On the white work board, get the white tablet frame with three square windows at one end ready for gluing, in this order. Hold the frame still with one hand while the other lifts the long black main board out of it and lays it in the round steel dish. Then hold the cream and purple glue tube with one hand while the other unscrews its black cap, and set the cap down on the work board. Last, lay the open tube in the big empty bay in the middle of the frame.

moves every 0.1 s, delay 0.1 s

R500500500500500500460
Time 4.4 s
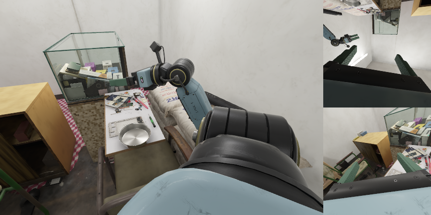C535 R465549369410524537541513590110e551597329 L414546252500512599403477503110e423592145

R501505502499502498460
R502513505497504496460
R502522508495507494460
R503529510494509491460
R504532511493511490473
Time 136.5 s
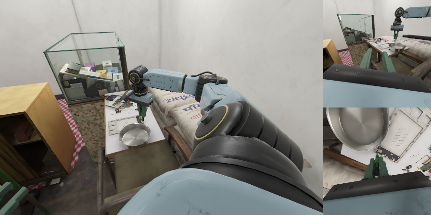C534 R477610393500600500403500525012e543554359 L410589295518500598595526483030e448612188

R500503500500454500500
R500503500500454500500
R500503500500453500500
R500503500500453500500
R500503500500454500500
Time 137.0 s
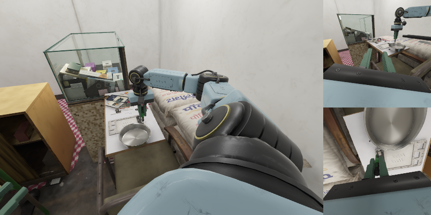C534 R476610393500600500419500441012e543553359 L410589295518500598595526483030e448612188

R500503500500461500500
R500503500500479500500
R500503500500494500500
hold
hold
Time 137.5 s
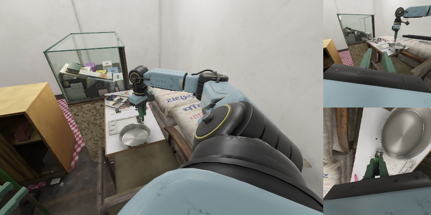C534 R476610393500600500438500421012e543553359 L410589295518500598595526483030e448612188

R500496500
R500493500
R500494500
R500497500500504500500
R500499500500522499500
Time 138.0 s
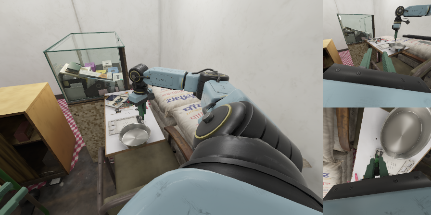C535 R477608393500600500437500423012e543552359 L410589295518500598595526483030e448612188

R500500500500543499500
R500500500500552500500
R500500500500553500500
R500500500500553500500
R500500500500554500500
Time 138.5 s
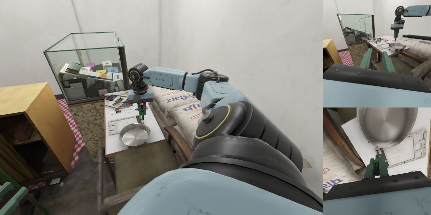C535 R477608393500600500400500503012e543553359 L410589295518500598595526483030e448612188

R500500500500554500500
R500501500499553500500
R500501500499553500500
R500500500500554499500
R500499500500554499500
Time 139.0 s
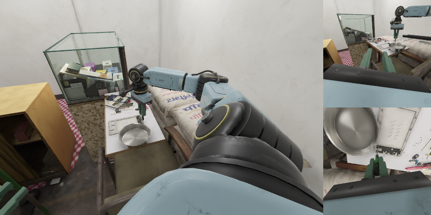C535 R477608393501600500450501587012e543554359 L410589295518500598595526483030e448612188

R500499500500553500500
R500500500500553500500
R500500500500553500500
R500500500500554500500
R500500500500554500500
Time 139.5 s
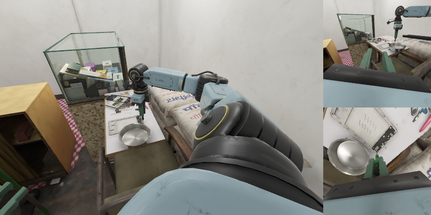C535 R477608393500600500547500588012e543554359 L410589295518500598595526483030e448612188

R500500500500553500500e499506499
R500500500499553499500
R500501500499554499500
R500500500500554500500
R500500500500553500500
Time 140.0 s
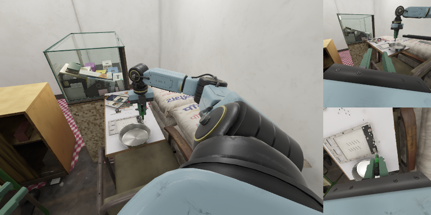C535 R477608393500600500600500507012e543557358 L410589295518500598595526483030e448612188

R500500500500553500500
R500500500500554499500
R500500500500554499500
R500500500499554500500
R500500500499554500500
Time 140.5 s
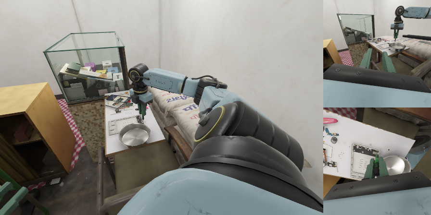C535 R477608393500600500559500419012e543558358 L410589295518500598595526483030e448612188

R500500500500554500500
R500500500500550500500
R500500500500531500500e498505499
hold
hold
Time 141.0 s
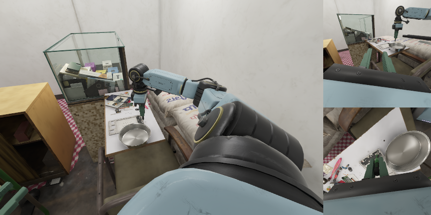C535 R477608393500600500495500400012e542560357 L410589295518500598595526483030e448612188

R500499500500500500500
hold
R500500500
hold
R500503500
R500504500
hold
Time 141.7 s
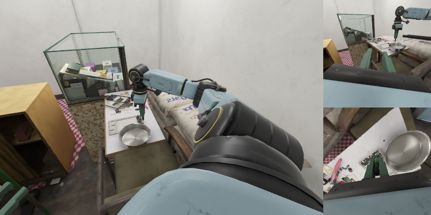C535 R477609393500600500495500400012e542561357 L410589295518500598595526483030e448612188

hold
hold
R500501500
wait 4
R500501500
hold
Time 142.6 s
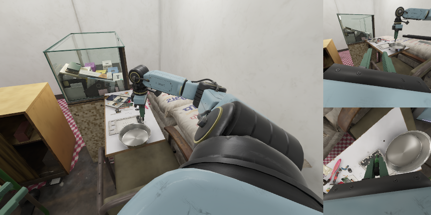C535 R477609393500600500495500400012e542561357 L410589295518500598595526483030e448612188

hold
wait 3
R500498499
hold
R500500500
R500502500
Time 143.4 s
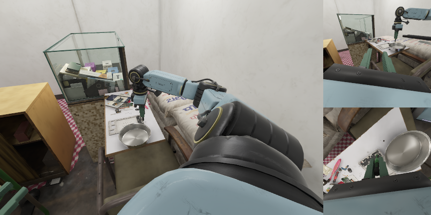C535 R477609393500600500495500400012e542561357 L410589295518500598595526483030e448612188

hold
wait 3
R500501500
hold
R500501500
R500501500
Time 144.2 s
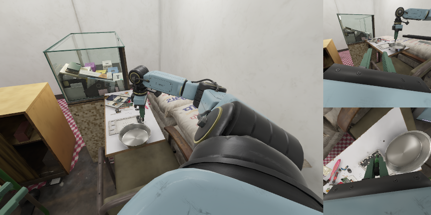C535 R477610393500600500495500400012e542561357 L410589295518500598595526483030e448612188

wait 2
R500500501
R500498501
hold
R500500500
hold
R500501500
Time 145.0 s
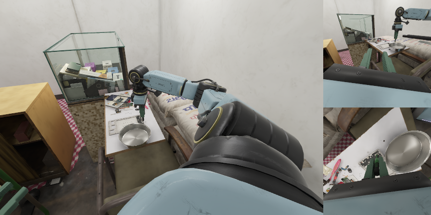C535 R477609393500600500495500400012e542561357 L410589295518500598595526483030e448612188

hold
hold
R500500500500497500500
R500501500500481500500
R500501500500463500500
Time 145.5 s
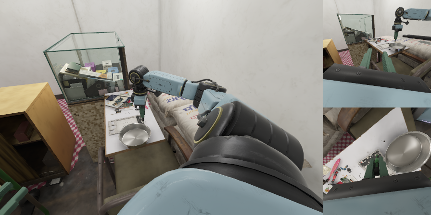C535 R477610393500600500507500400012e542561357 L410589295518500598595526483030e448612188

R500501500500455500500
R500502500500453500500
R500502500500453500500
R500502500500454500500
R500502500500453501500
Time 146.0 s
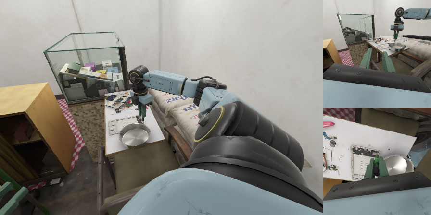C535 R477610393500600500581500441012e542558358 L410589295518500598595526483030e448612188

R500501500500453501500
R500501500501453500500
R500502500501453500500
R500502500500453500500
R500501500500453500500
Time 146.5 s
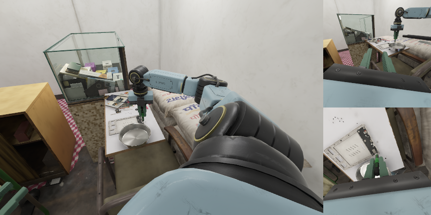C534 R477610393500600500597500526012e543556359 L410589295518500598595526483030e448612188

R500501500500453500500
R500502500500453501500
R500502500500454501500
R500502500500454500500
R500502500500453500500
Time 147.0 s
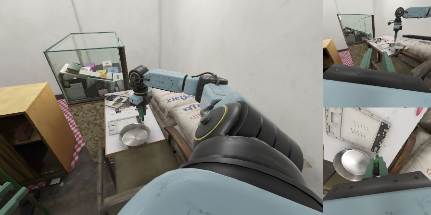C535 R477610393500600500541500591012e543555359 L410589295518500598595526483030e448612188

R500502500500453500500
R500502499500453500500
R500502499500453500500
R500502500500453500500
R500503500500453500500
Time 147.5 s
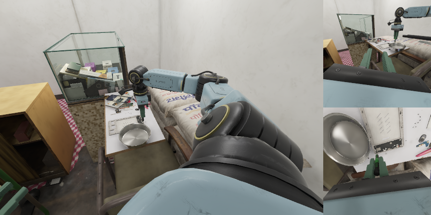C535 R477610393500600500455500589012e543554359 L410589295518500598595526483030e448612188

R500503500500453500500
R501502500500453500500
R500502500500453500500
R500503500500454500500
R500503500500454500500
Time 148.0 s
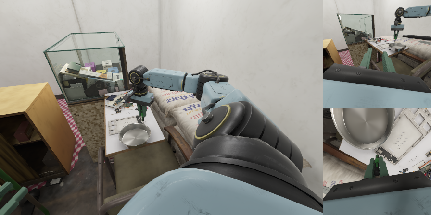C534 R477610393500600501402500522012e543553359 L410589295518500598595526483030e448612188

R500503500500453500500
R500503500500453500500
R500503500500453500500
R500503500500453500500
R500503500500454500500
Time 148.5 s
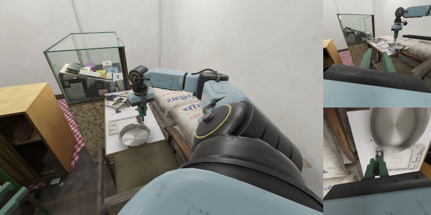C534 R477610393500600500421500438012e543552360 L410589295518500598595526483030e448612188

R500503500500469500500
R500503500500488500500
hold
hold
R500496500
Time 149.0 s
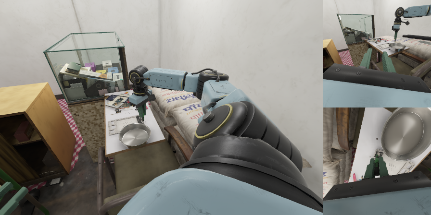C534 R476610393500600500442500419012e543552360 L410589295518500598595526483030e448612188

R500493500
R500494500
R500498500500504500500
R500500500500523500500
R500500500500543499500
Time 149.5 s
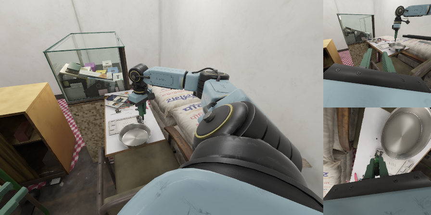C535 R477608393500600500430500428012e544551359 L410589295518500598595526483030e448612188

R500499500500552499500
R500500500500553500500
R500501500500554500500
R500500500500553500500
R500500500500554500500
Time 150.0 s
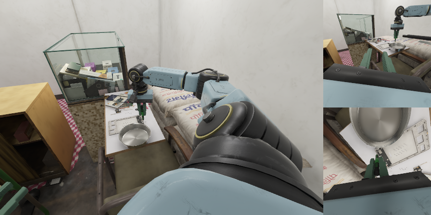C535 R477608393500600500402500520012e543552359 L410589295518500598595526483030e448612188

R500500500500554500500
R500500500500554500500
R500500500499554500500
R500500499499554500500
R500500499500553500500
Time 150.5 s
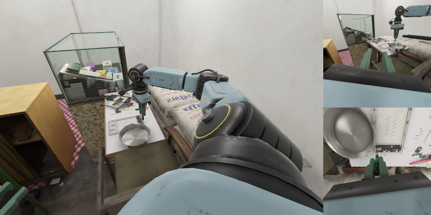C535 R477608393500600499466501594012e543553359 L410589295518500598595526483030e448612188

R500500500500553499500
R500500501500554499500
R500500500500555500500
R500500500500554500500
R500499500500554500500
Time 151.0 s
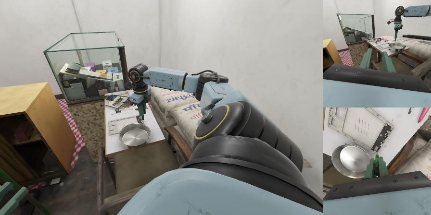C535 R477608393500600500562500578012e543554359 L410589295518500598595526483030e448612188

R500500500500554500500
R500500500500554500500
R500500500499554500500
R500500500499554500500
R500500500499554499500
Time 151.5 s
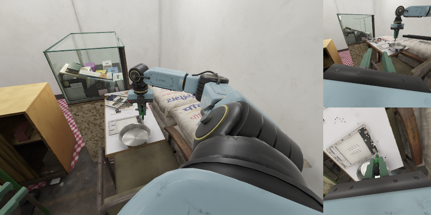C535 R477608393499600500599501488012e543554359 L410589295518500598595526483030e448612188

R500500500500554499500
R500500500500553500500e499506499
R500500500500553500500
R500501500499554499500
R500500500500554499500
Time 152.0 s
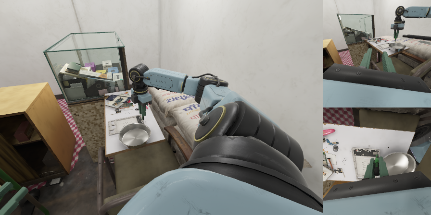C535 R477608393500600500542500409012e543557358 L410589295518500598595526483030e448612188

R500500500500550500500
R500500500500531500500
R500500500500511500500
hold
hold
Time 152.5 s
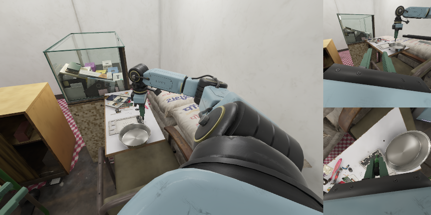C535 R477608393500600501495501400012e543558358 L410589295518500598595526483030e448612188

hold
R500503500
R500505499
R500505499
hold
R500501500
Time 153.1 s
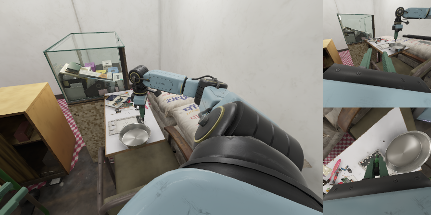C535 R477609393500600501495501400012e543558358 L410589295518500598595526483030e448612188

hold
hold
R500499500
R500498500
R499498501
R499500501
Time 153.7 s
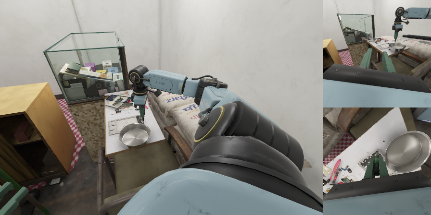C535 R477609393500600501495501400012e543558358 L410589295518500598595526483030e448612188

R500502500
hold
hold
R500500500
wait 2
R500500500500490500500
R500501500500471500500
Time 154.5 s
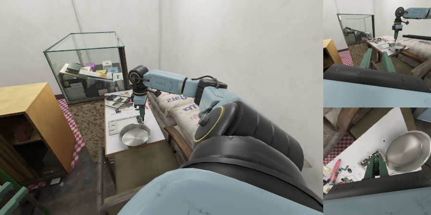C535 R477609393500600501501501400012e543558358 L410589295518500598595526483030e448612188

R500501500500458500500
R500502500500454500500
R500502500500453500500
R500502500500453501500
R500501500500453501500
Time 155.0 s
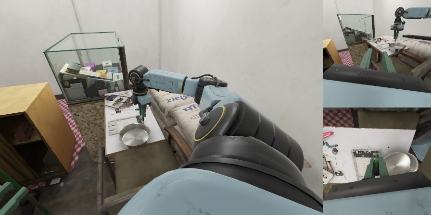C535 R477610393500600500569500428012e543556359 L410589295518500598595526483030e448612188

R500501500500452500500
R500502500500453500500
R500501500500454500500
R500501499500453500500
R500502499500453501500
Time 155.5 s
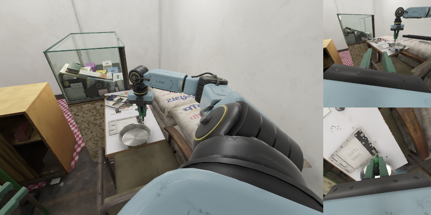C535 R477610393500600500600500509012e543555359 L410589295518500598595526483030e448612188

R500502500500453501500
R500501500500453500500
R500501500500453500500
R500502500500453500500
R500502500500453500500
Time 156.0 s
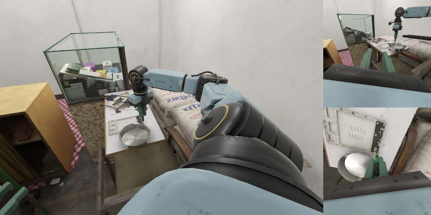C535 R477610393500600500556500583012e543554359 L410589295518500598595526483030e448612188

R500502500500453500500
R500502500500453501500
R500502500500453501500
R500502500500453500500
R500502500500453500500
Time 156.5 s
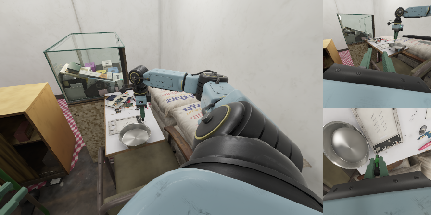C535 R477610393500600500471500596012e543553359 L410589295518500598595526483030e448612188

R500502500500453500500
R500503500500454500500
R500503500500454500500
R500503500500453500500
R500503500500452500500
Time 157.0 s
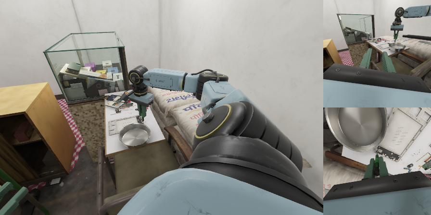C534 R477610393500600500407500538012e543552359 L410589295518500598595526483030e448612188

R500503500500453500500
R500503500500453500500
R500502500500453500500
R500503500500453500500
R500503500500453500500
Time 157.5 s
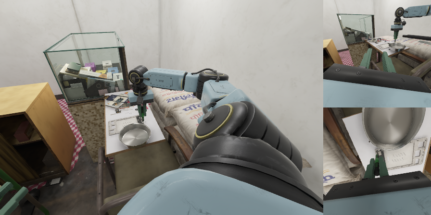C535 R476610393500600500412500452012e543552360 L410589295518500598595526483030e448612188

R500502500500460500500
R500502500500479500500
R500502500500494500500
hold
hold
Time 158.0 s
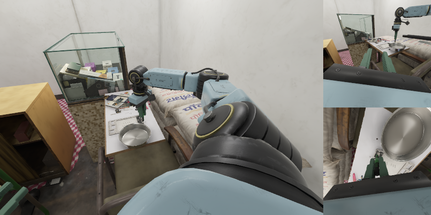C534 R476610393500600500443500418012e543551360 L410589295518500598595526483030e448612188

R500496500
R500492500
hold
R501498500500504500500
R501500500500523500500
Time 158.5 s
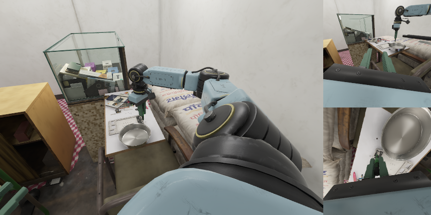C535 R476608393500600500442500418012e543551360 L410589295518500598595526483030e448612188

R500499500500544500500
R500500500500552500500
R500500500500553500500
R500500500500554500500
R500500500499554500500
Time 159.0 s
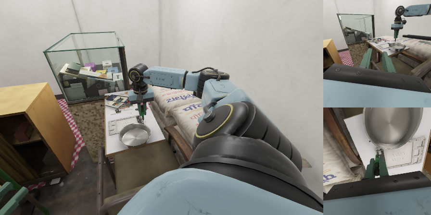C535 R477607393500600501401500488012e544551359 L410589295518500598595526483030e448612188

R500500500499554500500
R500500500500554500500
R500500500500554499500
R500500500500554500500
R499500500500554500500
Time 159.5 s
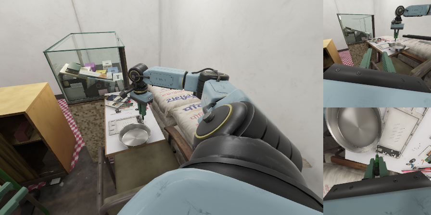C535 R477607393501600500438500579012e543552359 L410589295518500598595526483030e448612188

R500500500500554500500
R500500500499554500500
R500500500499554500500
R500500500500554499500
R500500500500554499500
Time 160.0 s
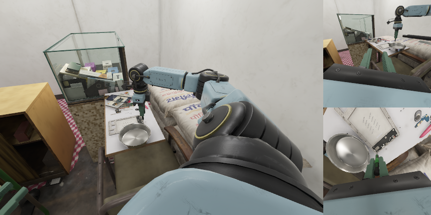C535 R477607393500600499535501593012e543553359 L410589295518500598595526483030e448612188

R500500499500553500500
R500500500500554500500
R500500500500554500500
R500500500500554500500
R500500500500554499500
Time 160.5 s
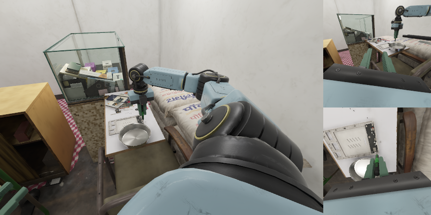C535 R477607393499600500598501519012e544553359 L410589295518500598595526483030e448612188

R500500500499554499500
R500500500499554500500
R500500500500554500500
R500500500500554500500
R500500500500554500500
